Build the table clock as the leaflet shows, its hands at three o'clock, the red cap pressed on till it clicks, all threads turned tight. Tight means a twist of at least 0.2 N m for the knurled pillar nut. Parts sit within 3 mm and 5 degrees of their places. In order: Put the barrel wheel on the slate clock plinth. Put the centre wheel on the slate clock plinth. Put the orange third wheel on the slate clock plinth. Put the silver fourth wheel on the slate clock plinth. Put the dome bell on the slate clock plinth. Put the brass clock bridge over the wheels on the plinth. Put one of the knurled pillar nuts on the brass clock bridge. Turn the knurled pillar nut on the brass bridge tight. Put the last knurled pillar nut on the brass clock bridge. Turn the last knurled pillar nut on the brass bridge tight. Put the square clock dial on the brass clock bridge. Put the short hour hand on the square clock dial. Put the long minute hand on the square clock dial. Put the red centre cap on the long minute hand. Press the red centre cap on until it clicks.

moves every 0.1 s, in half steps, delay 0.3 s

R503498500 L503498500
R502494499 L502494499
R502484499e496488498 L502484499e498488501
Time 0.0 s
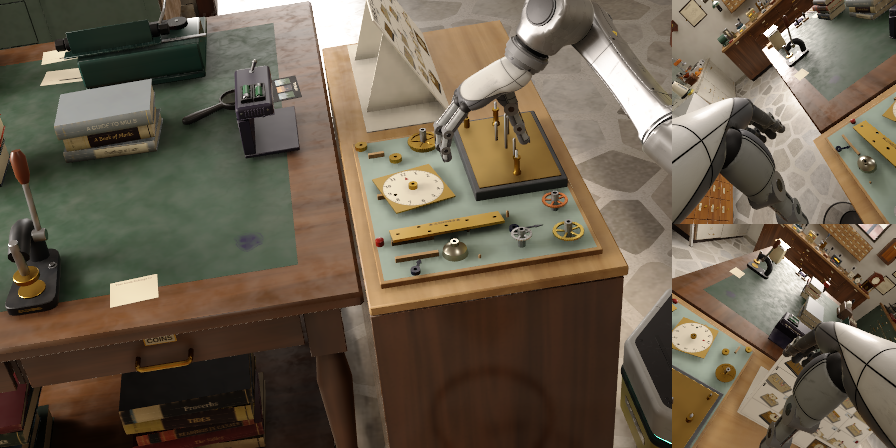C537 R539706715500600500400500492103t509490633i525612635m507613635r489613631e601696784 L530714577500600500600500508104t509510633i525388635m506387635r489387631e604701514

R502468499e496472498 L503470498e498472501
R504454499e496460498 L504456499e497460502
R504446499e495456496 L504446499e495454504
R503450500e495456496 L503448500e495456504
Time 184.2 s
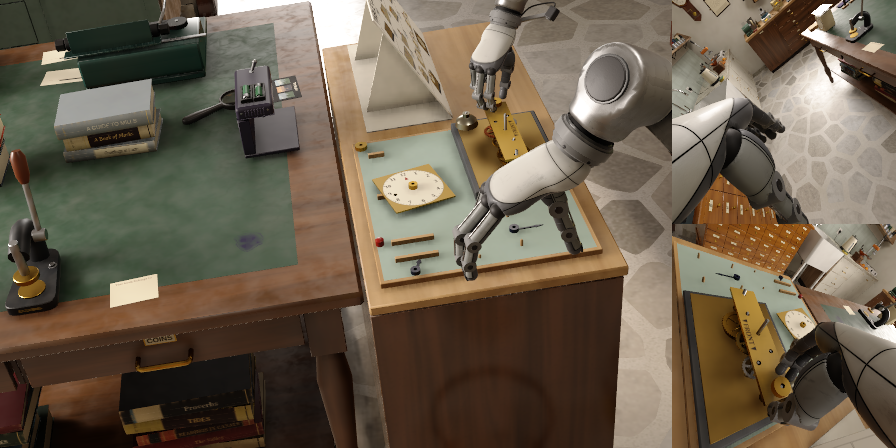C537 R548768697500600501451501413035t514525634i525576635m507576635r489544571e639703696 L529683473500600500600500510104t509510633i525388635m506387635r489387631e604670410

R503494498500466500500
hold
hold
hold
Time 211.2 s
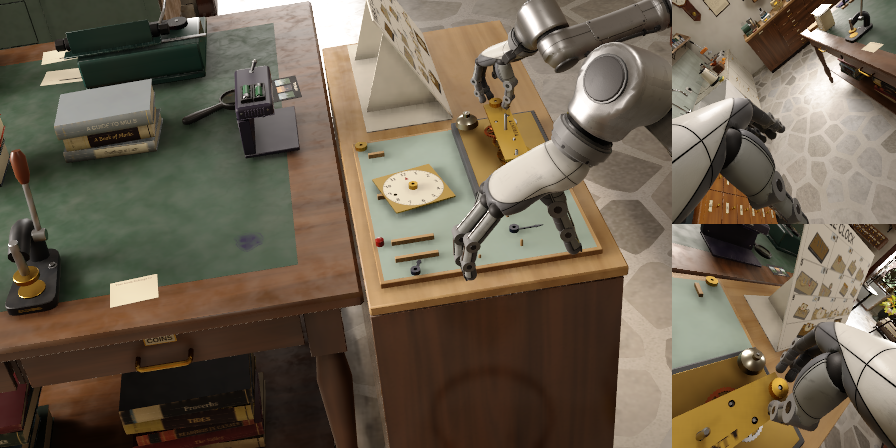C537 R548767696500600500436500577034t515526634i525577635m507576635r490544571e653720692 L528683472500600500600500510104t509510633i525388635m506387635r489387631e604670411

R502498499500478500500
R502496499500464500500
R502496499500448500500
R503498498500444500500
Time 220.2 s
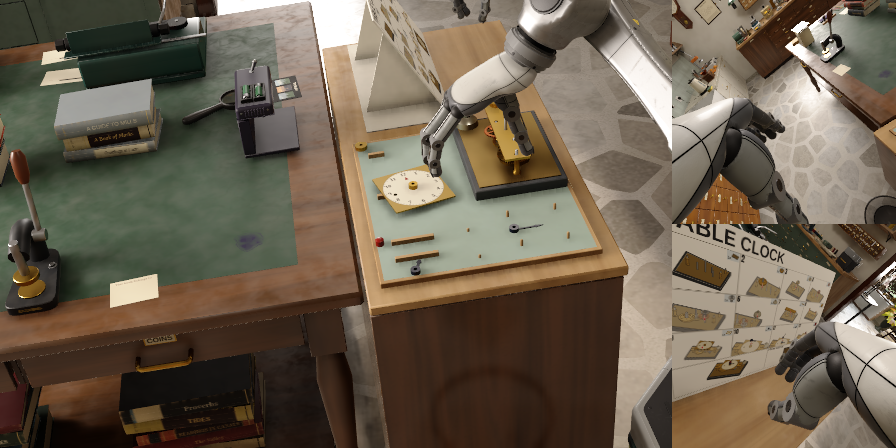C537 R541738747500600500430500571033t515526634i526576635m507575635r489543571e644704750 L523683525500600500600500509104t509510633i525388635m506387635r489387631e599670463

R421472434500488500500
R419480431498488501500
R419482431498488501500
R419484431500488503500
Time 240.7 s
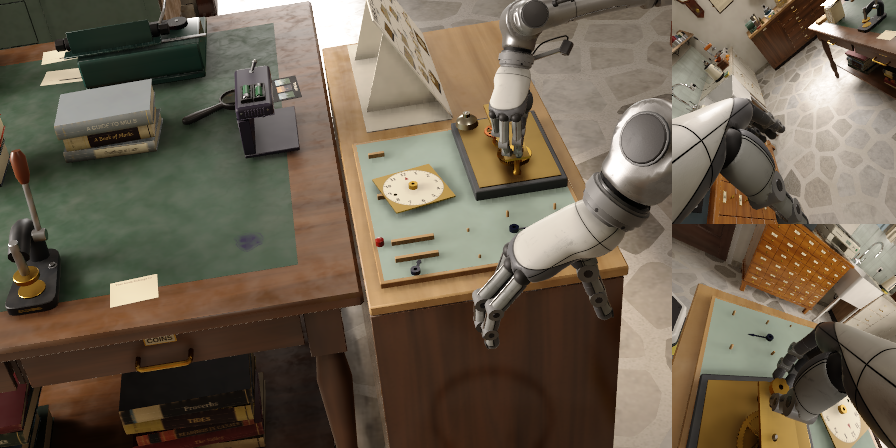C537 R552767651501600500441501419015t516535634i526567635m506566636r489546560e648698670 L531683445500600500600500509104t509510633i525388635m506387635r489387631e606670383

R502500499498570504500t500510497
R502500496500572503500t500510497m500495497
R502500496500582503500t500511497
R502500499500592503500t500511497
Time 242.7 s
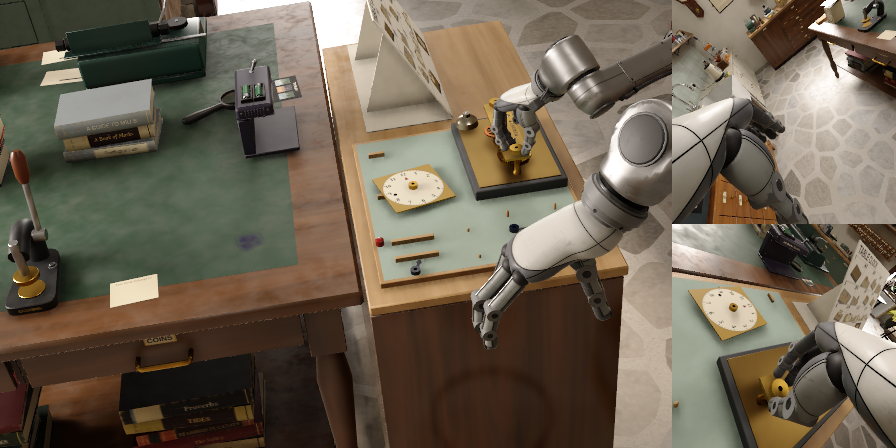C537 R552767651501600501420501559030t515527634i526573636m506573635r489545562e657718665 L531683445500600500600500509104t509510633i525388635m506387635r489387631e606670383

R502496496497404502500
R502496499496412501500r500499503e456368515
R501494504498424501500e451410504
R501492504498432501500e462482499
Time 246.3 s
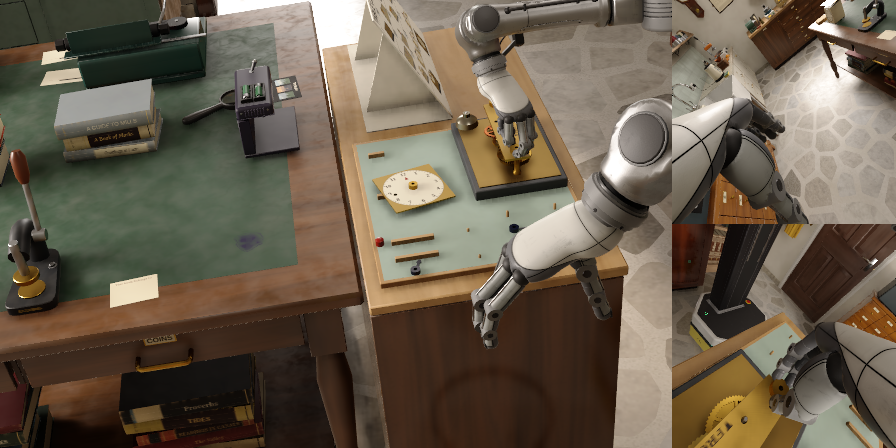C537 R552767651500600500539500408017t516533634i526566636m506566635r489543568e623705661 L531683445500600500600500509104t509510633i525388635m506387635r489387631e606670383

R503500498500524500500t500509498i498494498r500501497
R503500498500550500500t500510497i498493498r500501497
R502500499501574502500t501511497m500496499r500501497e562482526
R503500500501592502500t501512497i499493498
R503498500498598501500t500511497i499492498r500501498
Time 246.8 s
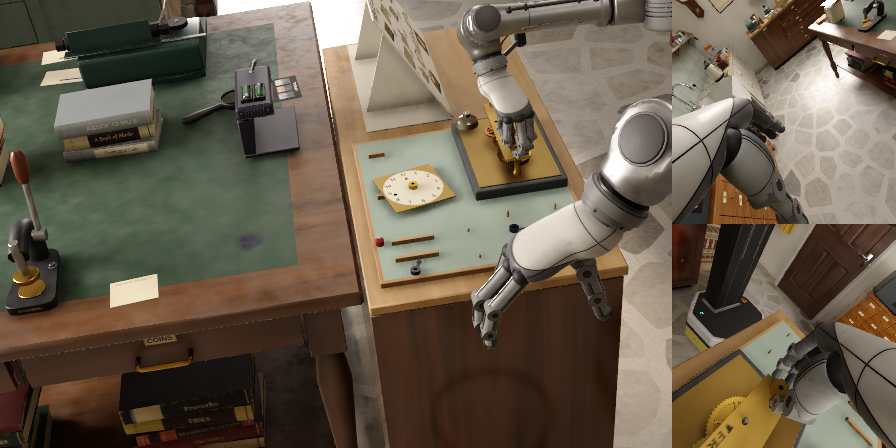C537 R552767651500600500526500404016t516533634i526566636m506566635r489544564e627705663 L531683445500600500600500509104t509510633i525388635m506387635r489387631e606670383

R503500500498598501500t500511497m500496498r500502499
R503500500500600503500t500511497
R503500500501598504500t500511497e559416516
R503500500501584504500t500511497
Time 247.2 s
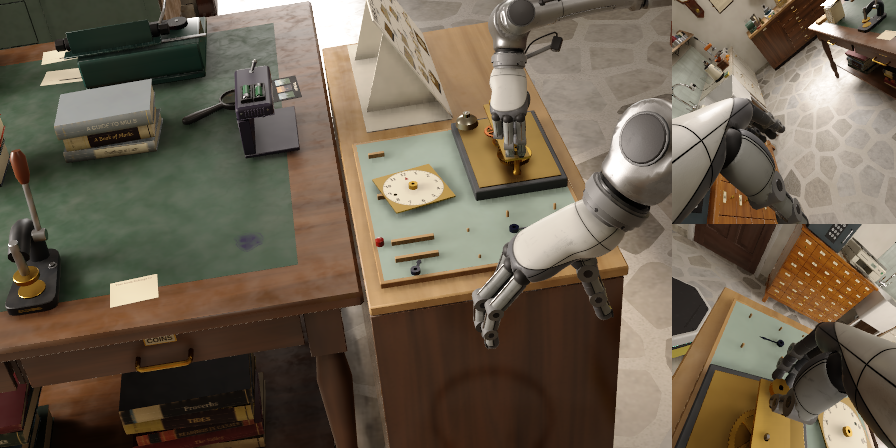C537 R552767651501600501460501409016t516534634i526566636m506566635r489545561e645697670 L531683445500600500600500509104t509510633i525388635m506387635r489387631e606670383

R503500498500572503500t500510497e525464504 Le500500500
R502500496498570501500t500510497e536532501
R502500496500578503500t500510497
R503500498501588504500t500511497m500497499
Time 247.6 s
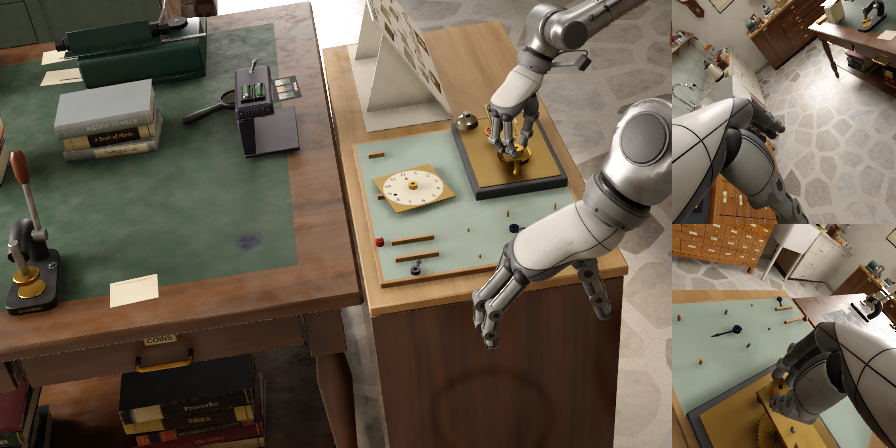C537 R552767651501600501411502455016t516534634i527567636m507566635r489547560e654682672 L531683445500600500600500509104t509510633i525388635m506387635r489387631e607670383

R503500498502594503500t500512497
R502500499501598502500t500511497
R502500499501600502500t500511497
R500498497503596500500t500511497
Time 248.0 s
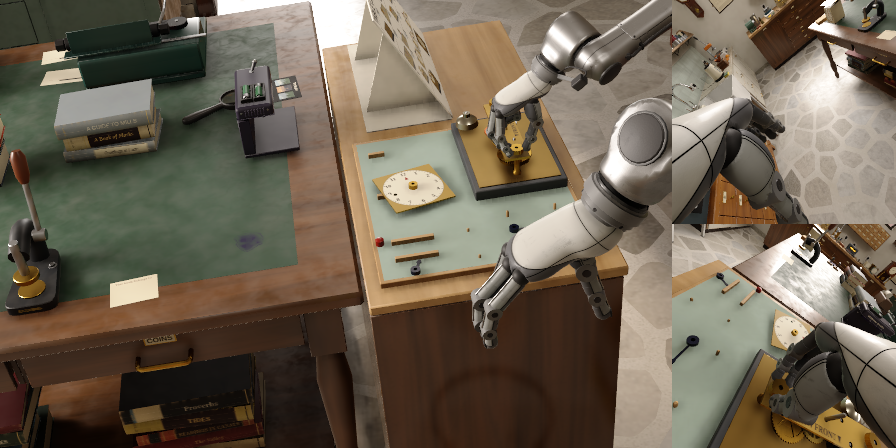C537 R552767651501600499401501515016t516534634i527566636m506566635r489547560e662705669 L531683445500600500600500509104t509510633i525388635m506387635r489387631e607670383

R500498497502580499500t500511497
R502498499502560499500t500508498i498494498m500498499
R502498499502534499500t500503500i499498500m500499500
R502496499t500500499i500501500m500501500
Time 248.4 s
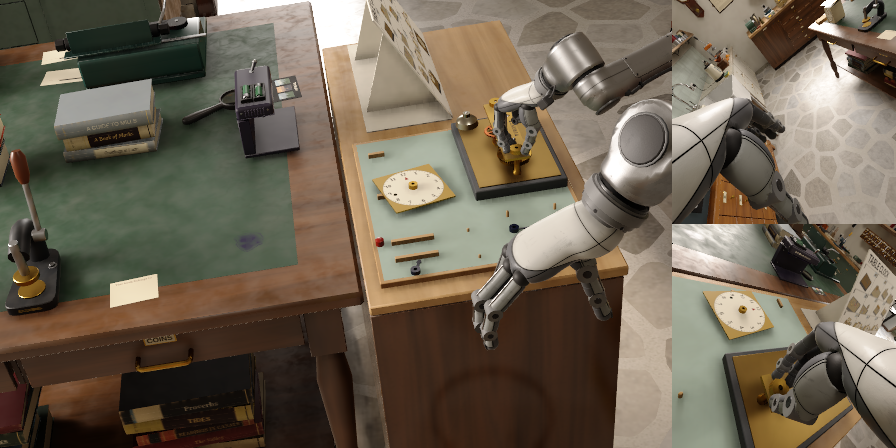C537 R552767651499600499435500576016t516533634i527566636m506566635r489547560e652724661 L531683445500600500600500509104t509510633i525388635m506387635r489387631e606670383

Rt500500499
R502496499502496499500t500499500i500501500m500501500
R502496499500478500500i500501500m500501500e514478515
R502498499500454500500t500498500i500503500m500503500
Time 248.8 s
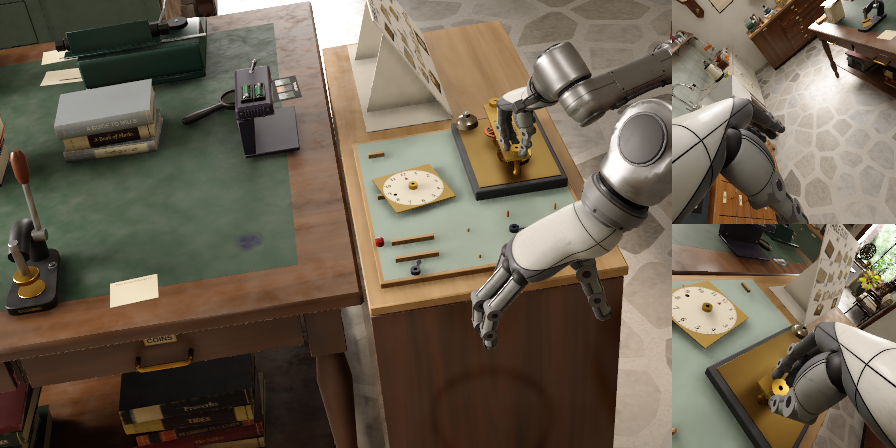C537 R552767651500600500453500588019t515532634i526567636m506567635r489547560e648727659 L531683445500600500600500509104t509510633i525388635m506387635r489387631e607670383

R504498499500428500500t499494500i500508499m500507500r500499503
R504496499498410501500t499494500i500508499m500508500r500497506
R504496499498402501500i499506499r500497507e549412533
R502496499500402503500t500499500i499502500r500498507
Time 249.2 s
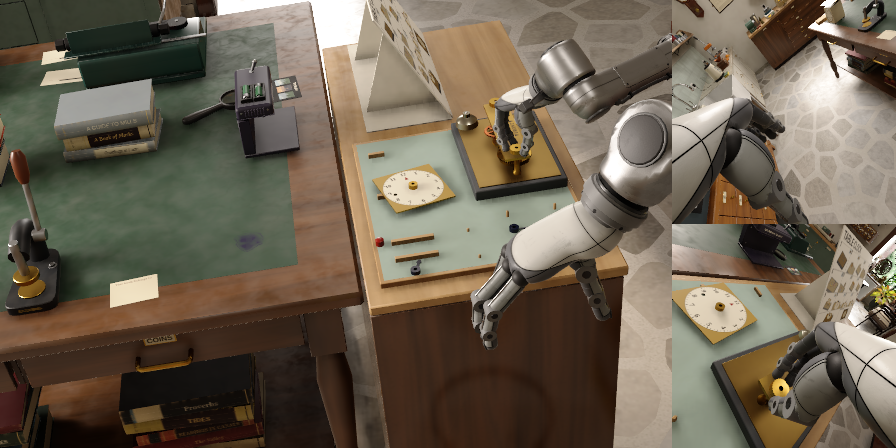C537 R552767651501600500432500574023t515530634i526570636m506569635r489547560e655719664 L531683445500600500600500509104t509510633i525388635m506387635r489387631e607670383

R502496499497402502500
R500496497497404502500r500500503
R500494500497418502500
R501492504500432503500e450426500 Le498500501
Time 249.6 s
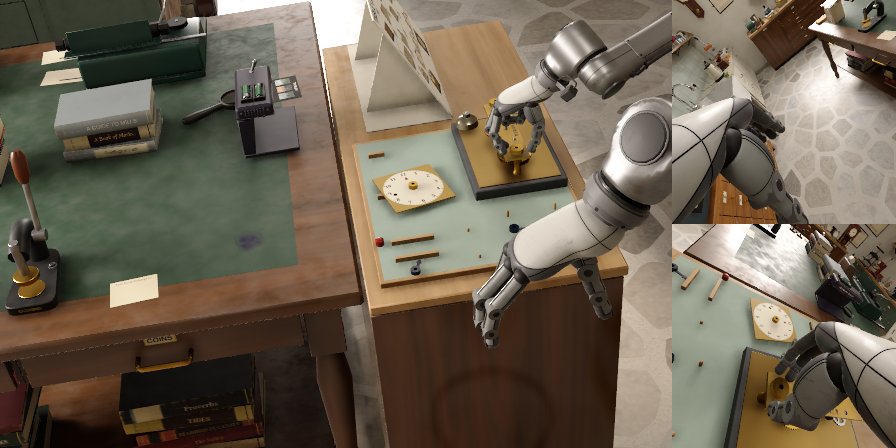C537 R552767650501600501400501509035t514525634i526577635m506576635r489543569e661697671 L531683445500600500600500509104t509510633i525388635m506387635r489387631e607670383

R501492504501438502500e476518498
R503496500499426498500e476582495
R503496498497410500500
R501494494497402500500
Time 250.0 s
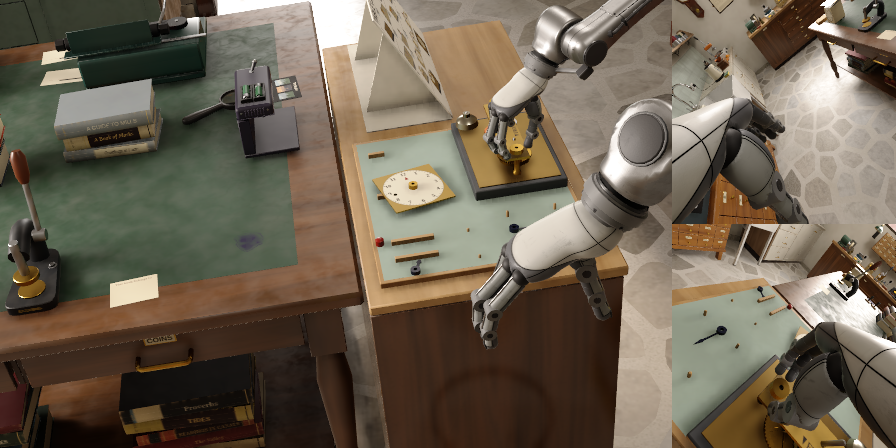C537 R552767651500600502412501452035t514525634i525576635m506576635r489543571e653682672 L531683445500600500600500509104t509510633i525388635m506387635r489387631e607670383

R501496494499400498500
R501496494500400497500
R501496494500402497500e396526467
R500494497500416497500
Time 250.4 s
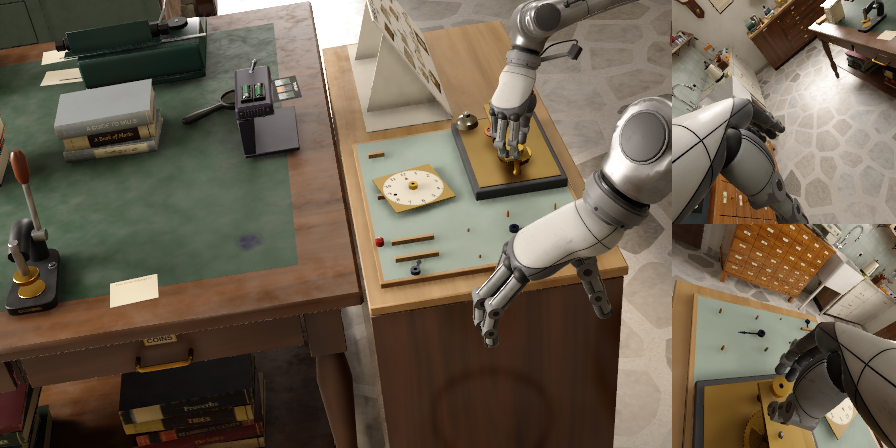C537 R552767651499600501462500407034t514525634i525576635m506576635r489543571e641699668 L531683446500600500600500509104t509510633i525388635m506387635r489387631e607670383

R502494499500434497500
R503496498500462497500
R502496499502486499500
R503498498
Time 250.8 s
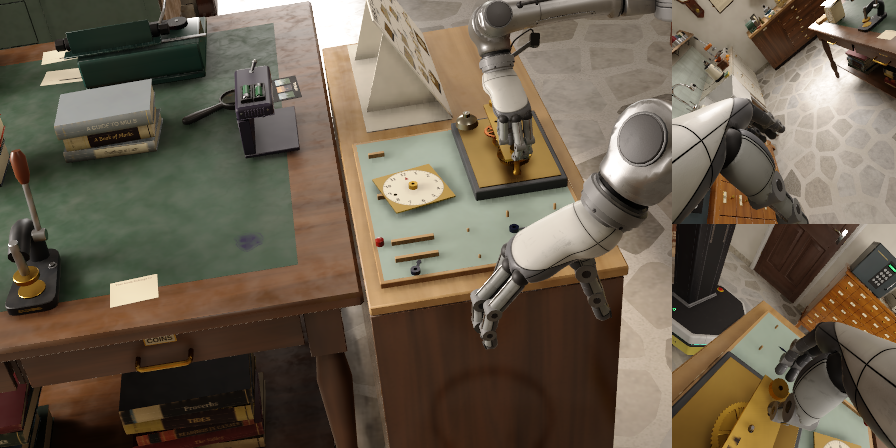C537 R552767651499600500528500404034t514525634i525576635m506576635r489543571e625703663 L531683445500600500600500509104t509510633i525388635m506387635r489387631e607670383

hold
Rt500501500i500499500
Rt501504500i500495500m500496500
R502500499t501505500i500495500
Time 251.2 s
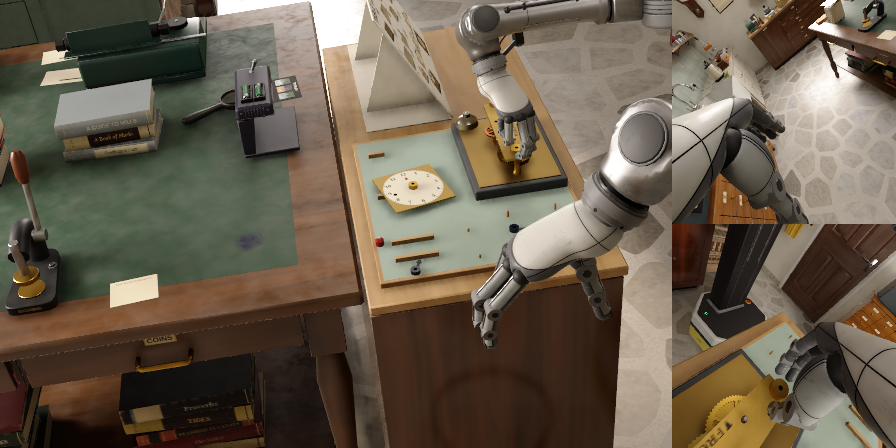C537 R552767651500600500539500408034t514525634i525576635m506576635r489543571e623704662 L531683445500600500600500509104t509510633i525388635m506387635r489387631e607670383

Ri500495500m500496500
Rt501504500i500495500m500495500
Rt501503500i500495500
Rt501503500i500495500m500495500
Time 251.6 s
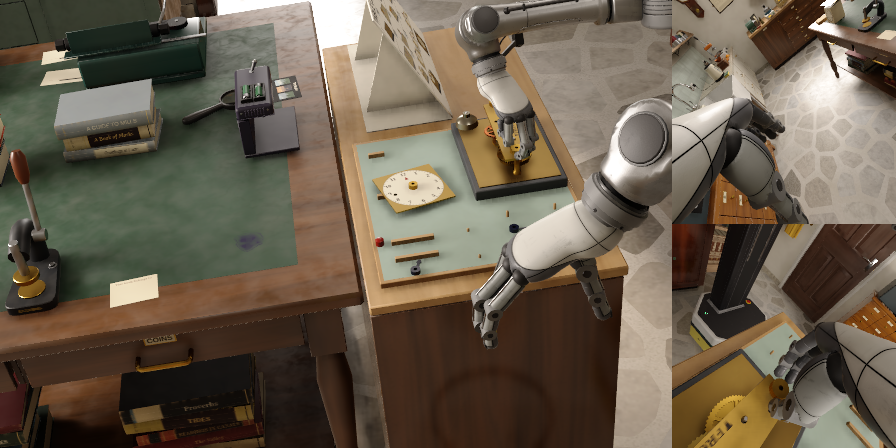C537 R552767651500600500539500408025t515530634i525571636m506572635r489543571e623704662 L531683445500600500600500509104t509510633i525388635m506387635r489387631e607670383

Rt500499500i500494500m500495500
Ri500499500m500495500
Rt500503499i500498499m500500499
Rt501508498i499496498m500498498r500500499
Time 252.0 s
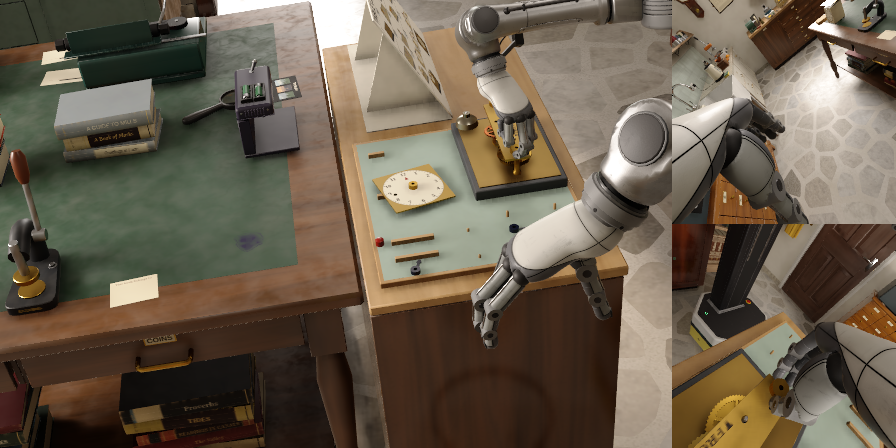C537 R552767651500600500539500408019t515531634i526567636m506567635r489543571e623704662 L531683445500600500600500509104t509510633i525388635m506387635r489387631e607670383

Rt501511498i499494498m500497498r500500497
Rt501510498m500495498
Rt500509498i499494498r500500497
Rt500509498i499493498r500500497
R503498498t500509498r500500497
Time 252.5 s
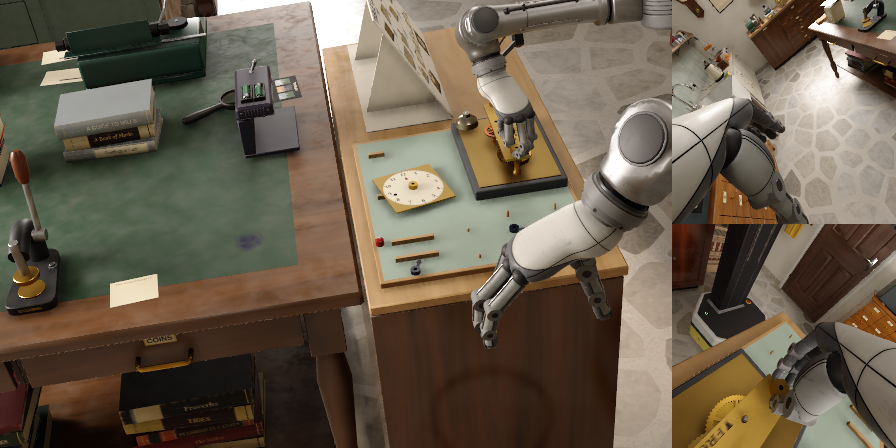C537 R552767651500600500539500408017t516533634i526566636m507566635r489544569e623704662 L531683445500600500600500509104t509510633i525388635m506387635r489387631e607670383

R503498498500502500500t500509497r500501497
R502498499500518500500t500509498m500496499r500501497
R502498499500542500500t500510498r500501497
R504498499500566500500t500510497r500501497
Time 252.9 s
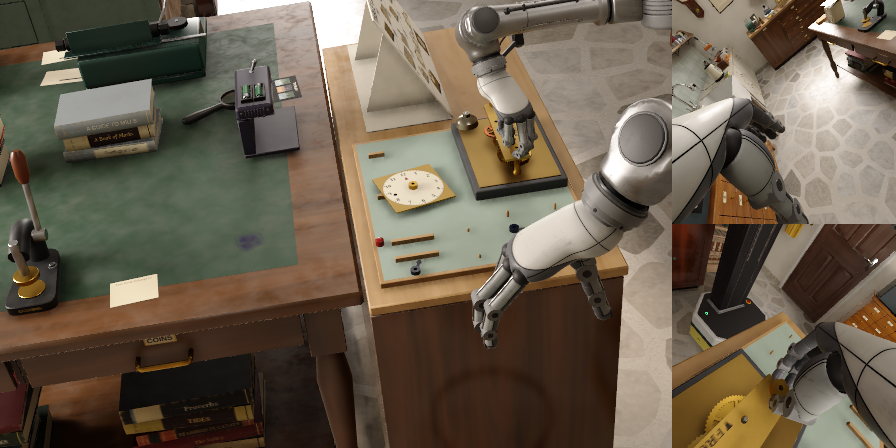C537 R552767651500600500538500408017t516532634i526566635m507566635r489544565e623704662 L531683445500600500600500509104t509510633i525388635m506387635r489387631e607670383

R504500499501586502500t500511497e574472530
R504500499500598503500t500511497r500501498
R504498499498600501500t500510497r500501499
R503498500498600501500t500510497e573432521
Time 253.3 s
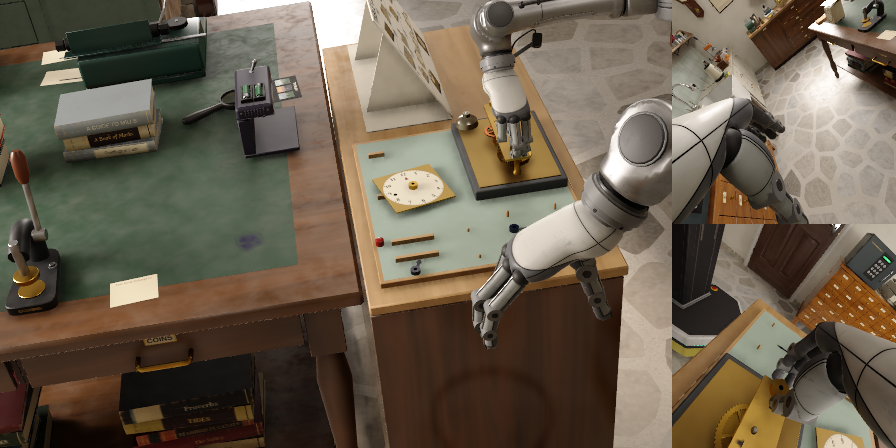C537 R552767651500600501493501400017t516533634i526566636m507566635r489545561e634700667 L531683445500600500600500509104t509510633i525388635m506387635r489387631e607670383

R501500502500598503500t500510497m500495498r500501500
R502500499501584504500t500510498e522402506
R503498498500566503500t500509498
R503498498500556503500t500510498e516474501
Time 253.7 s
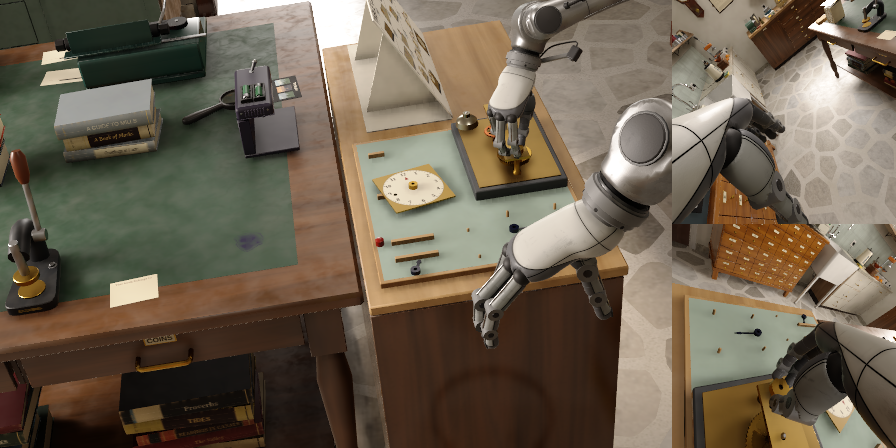C537 R552767651501600501426502433016t516534634i526567636m507566635r489546560e649685671 L531683445500600500600500509104t509510633i525388635m506387635r489387631e607669383

R504500495500556503500t500510497e542550506
R504500495500568503500t500511497m499496498
R504498499500582503500t500511497
R503498498500592503500t500511497
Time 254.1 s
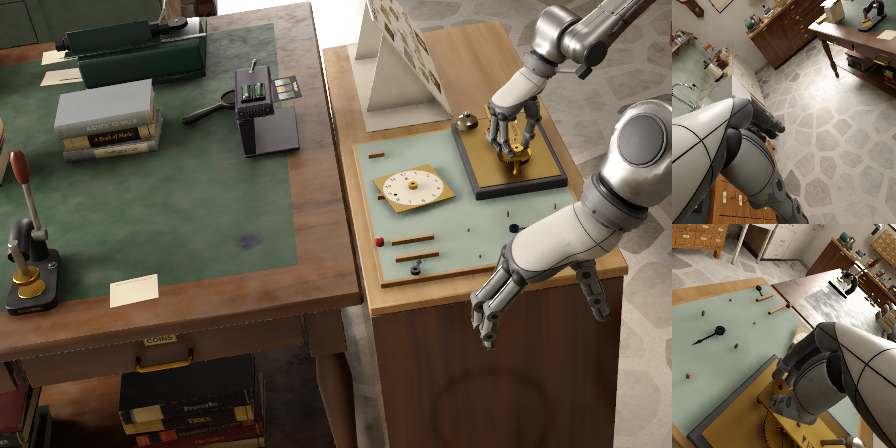C537 R552767651501600500404501473017t516532634i526565635m507566635r489547560e654679672 L531683445501600500600499509104t509510633i525388635m506387635r489387631e606670383

R500498497501598502500t500510497
R500498497503600500500t500510498
R500498497503598500500t500510497m500496499e439586468
R500498497503582500500t500511497
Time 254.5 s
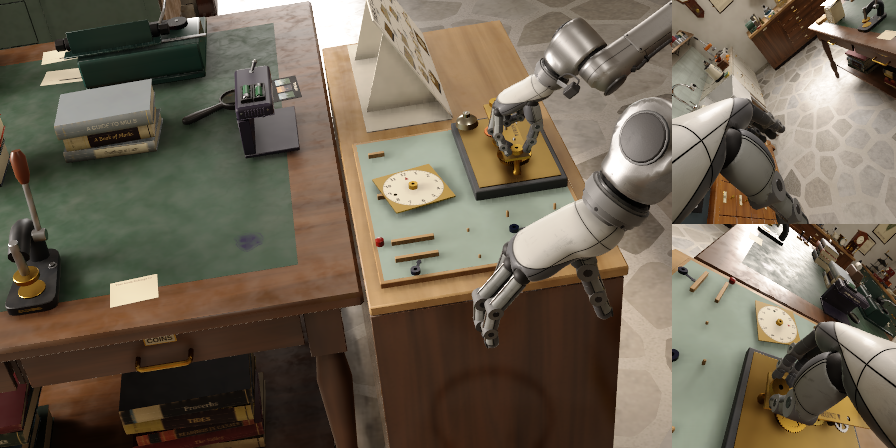C537 R552767651500600499408501540017t516533634i526566636m506566635r489547560e660706669 L531683445500600500600500509104t509510633i525388635m506387635r489387631e607670383

R502498496502562499500t500509497i499495498m500497499
R503496498502534499500t500504499i500498499m500499499
R502496499502512499500t500499500i500501500m500500499
Rm500501500
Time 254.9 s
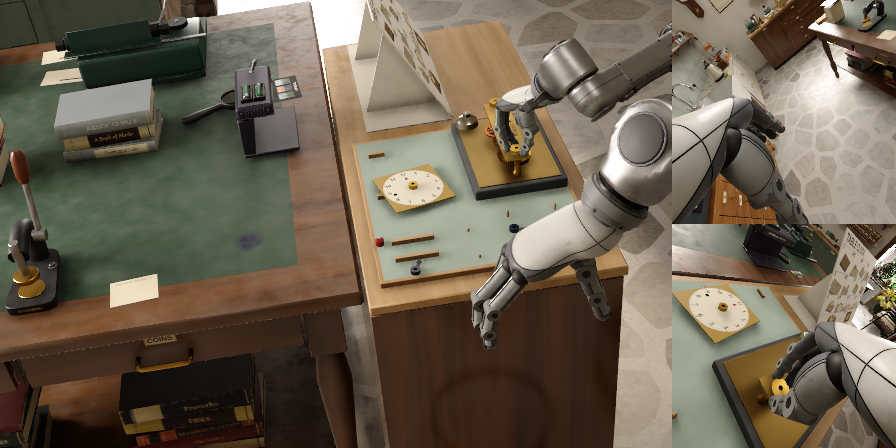C537 R552767651499600499448500586017t516532634i526566635m506566635r489547560e649721663 L531683445500600500600500509104t509510633i525388635m506387635r489387631e606670383

R502496499500498500500i500501500m500501500
R502496499500478500500t500499500i500501500m500501500
R503496498502456499500t500498500i500503500m500503500
R504498499500432500500t499494500i500508500m500507500r500499503
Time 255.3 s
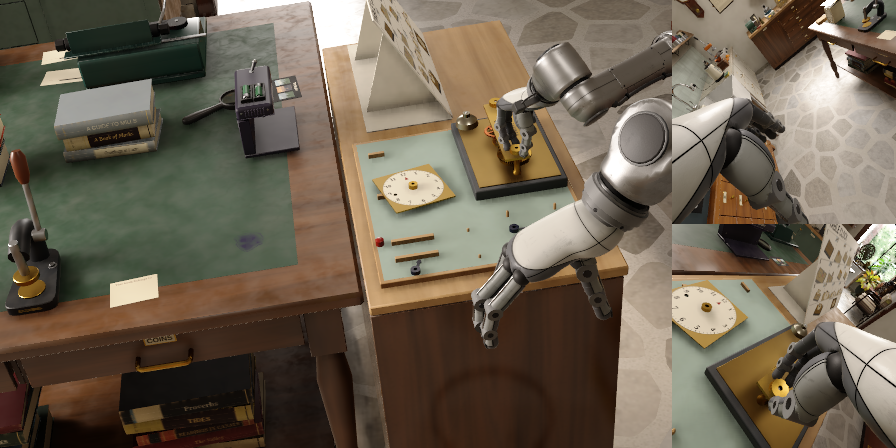C537 R552767651499600500452500588020t515531634i526567636m506567635r489547560e648722662 L531683445500600500600500509104t509510633i525388635m506387635r489387631e607670383

R503498500500410500500i500508500m500508500r500499505e557422533
R502496499498402501500i499506500r500499506
R503496498498402501500t500499500r500499506
R503498498498406501500r500499505e498380521
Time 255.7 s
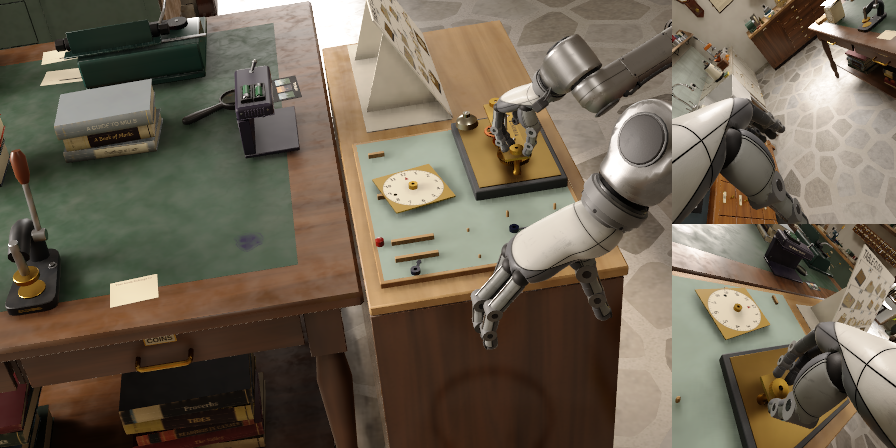C537 R552767651501600501416500555031t514526634i526574635m506574635r489546563e657710667 L531683445500600500600500509104t509510633i525388635m506387635r489387631e607670383

R502498496497410502500r500498504
R502494499497422502500
R501492504498438501500e445408493
R500492507498446501500e469476495
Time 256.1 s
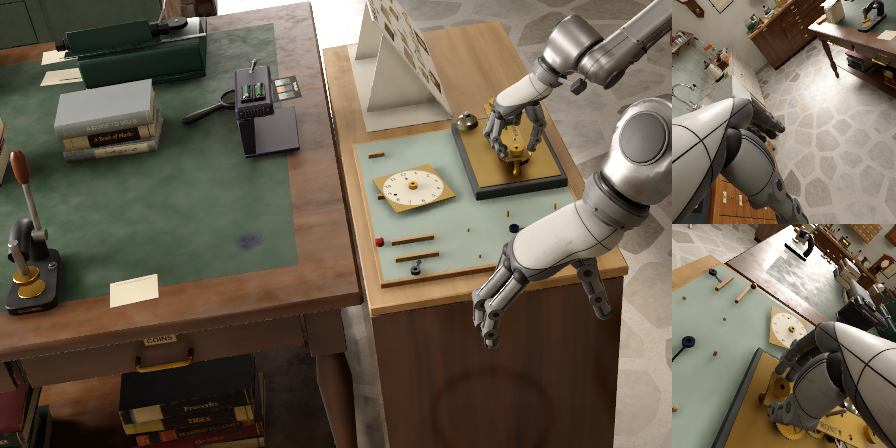C537 R552768650501600501401501486035t514525634i525576636m506576635r489544570e657685672 L531683445500600500600500509104t509510633i525388635m506387635r489387631e607670383

R503494500498446501500e490550503
R502496496500430500500
R503498498499410498500
R501496494499402498500
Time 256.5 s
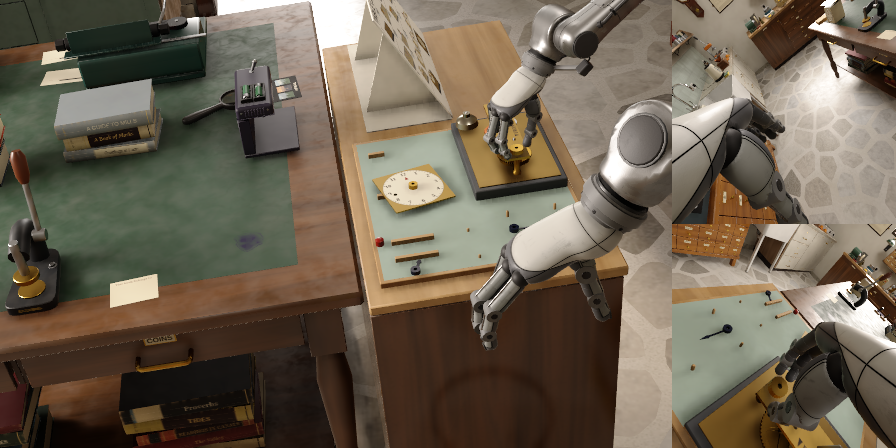C537 R552767651500600501417500445035t514525634i525576636m506576635r489543571e650677671 L531683445500600500600500509104t509510633i525388635m506387635r489387631e607670383

R500496493499400498500
R501496494499400498500
R502496496500402497500e401534467
R502496496500418497500
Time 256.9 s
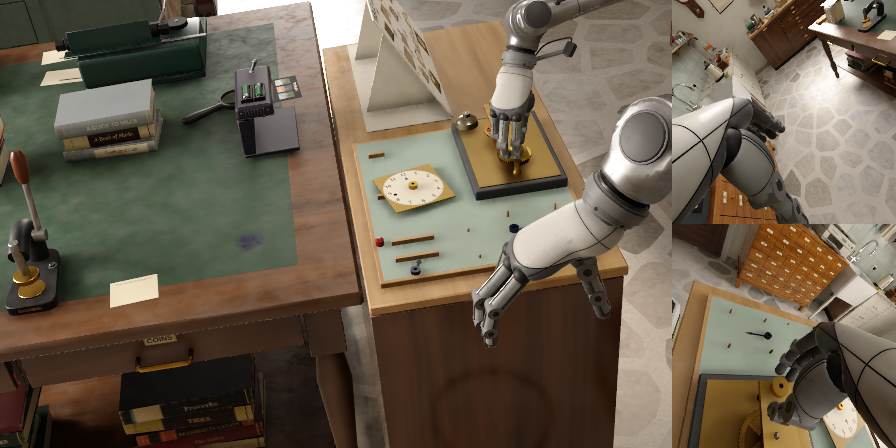C537 R552767651499600501473500404035t514525634i525576636m506576635r489543571e640697669 L531683445500600500600500509104t509510633i525388635m506387635r489387631e607670383

R502494496500438497500
R503496498502464499500
R502496496502486499500
hold
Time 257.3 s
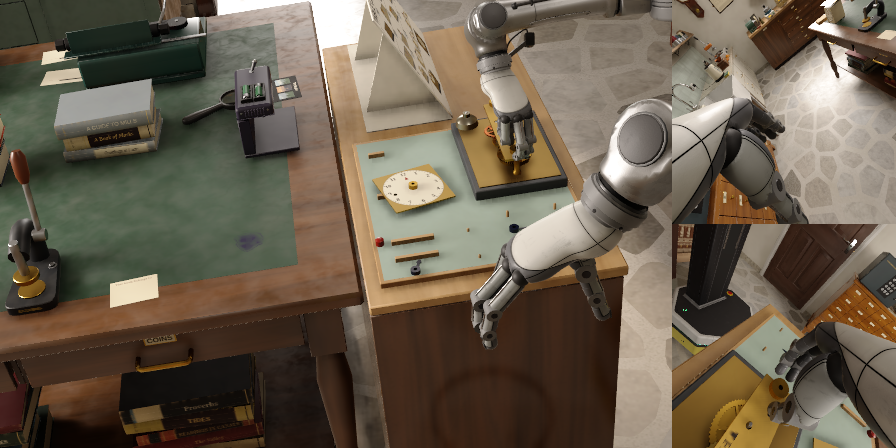C537 R552767651499600499534500406035t514525634i525576636m506576635r489543571e624702663 L531683445500600500600500509104t509510633i525388635m506387635r489387631e607670383

R502498499
Rt500502500i500498500
Rt501505500i500495500m501496501
R502498499t501505500i500495500
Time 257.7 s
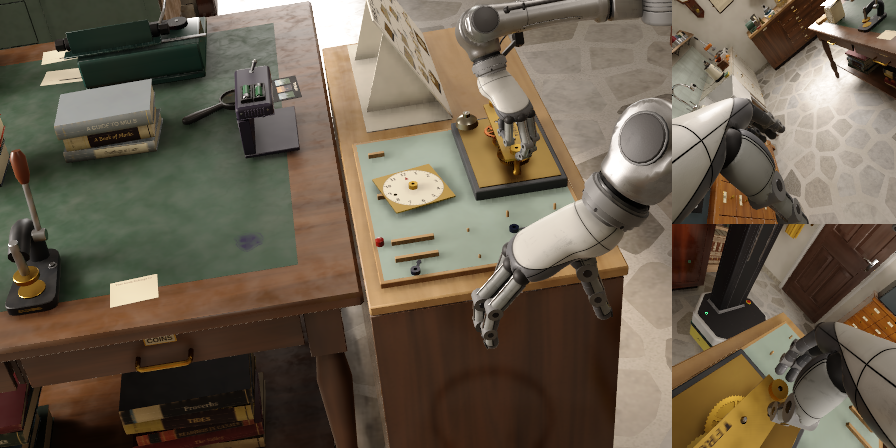C537 R552767651500600500539500408035t514525634i525576636m506576635r489543571e623702662 L531683445500600500600500509104t509510633i525388635m506387635r489387631e607670383

Rt501505500i500495500m500496500
Rt501504500i500495500m500494500
Rt501504500i500495500m500494500
Rt501504500i500494500m500495500
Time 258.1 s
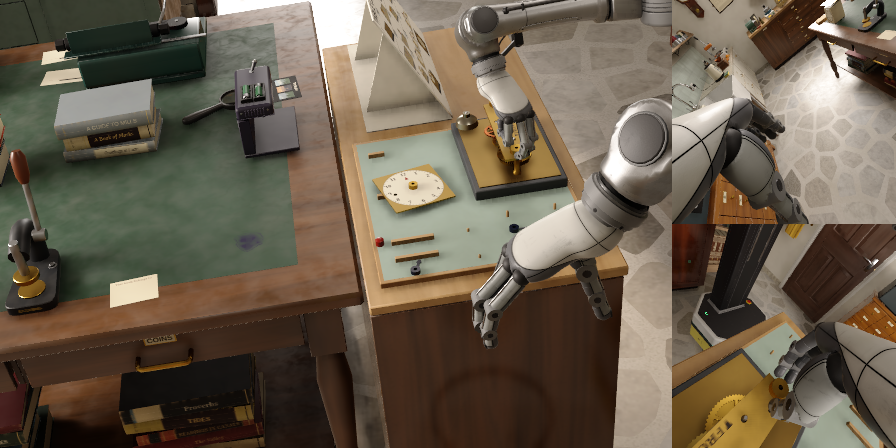C537 R552767651500600500539500408025t515530634i525571636m507572636r489543571e622703662 L531683445500600500600500509104t509510633i525388635m506387635r489387631e607670383

Rt500499500i500499500m500499500
Rt500504499i500498499m500497499
Rt501509497i499496498m500496498r500501497
Rt501512497i499494498m499494497r500500497
Rt501511497r500500497
